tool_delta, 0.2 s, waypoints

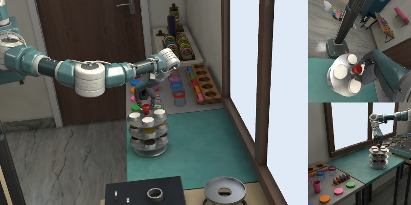R -96 743 1427, 1 100 0, -90 1 44, 16, tips 15 25 124, 16 68 125, 7 44 70, -10 40 61, -21 39 55. Base. Camera 1745, -4 46 89, 100 9 0

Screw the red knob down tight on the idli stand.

R500500500500500528485t501510498i501488497m500500498r500500498l500500498 B500500500
